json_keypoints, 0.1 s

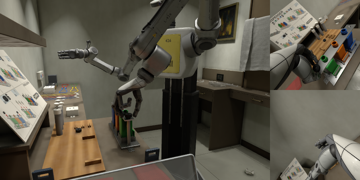R 410 -561 375, 76 65 -3, 65 -76 -9, 104, tips 9 -10 133, 25 112 135, 7 113 135, -11 113 131. L 561 126 139, 0 0 -100, -62 79 0, 32, tips 15 -27 134, 26 -75 135, 7 -75 135, -11 -43 67. Base. Camera 1033 573 361, -74 -65 -20, -66 75 -1
{"right": {"points": [319.3, -638.7, 379.3, 370.5, -513.7, 380.6, 450.4, -607.5, 369.7], "thumb": [8.8, -10.0, 133.1], "index": [24.9, 112.2, 134.9], "middle": [6.5, 112.7, 135.3], "ring": [-11.4, 113.1, 131.3]}, "left": {"points": [561.1, 125.2, 259.2, 545.4, 146.2, 139.2, 577.4, 105.1, 139.1], "thumb": [14.7, -26.7, 133.8], "index": [25.7, -74.6, 135.3], "middle": [6.8, -75.4, 135.0], "ring": [-10.7, -43.4, 66.6]}, "base": [0.0, 0.0, 0.000]}

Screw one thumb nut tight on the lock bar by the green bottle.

{"right": {"points": [319.4, -638.7, 379.3, 370.5, -513.7, 380.5, 450.4, -607.5, 369.8]}, "left": {"points": [561.5, 125.4, 269.4, 545.8, 146.4, 149.4, 577.8, 105.4, 149.3], "thumb": [15.1, -26.5, 133.9], "index": [25.6, -74.9, 135.3], "middle": [7.0, -75.1, 134.9], "ring": [-10.7, -43.2, 69.8]}, "base": [0.1, 0.1, 0.000]}
